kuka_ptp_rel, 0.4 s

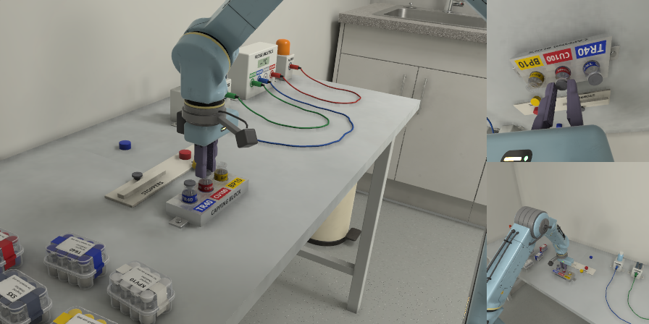R joints -1 48 9 93 -24 46 5, 613 68 63, 0 -1 -100, 0 100 -1, 17. Torso joints 528. Camera 208 689 424, 43 -80 -42, -87 -49 6

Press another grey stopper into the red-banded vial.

PTP_REL {A1 0.27, A2 -2.72, A3 0.35, A4 0.29, A5 -0.14, A6 2.68, A7 -1.24}
GRIP(0.3)
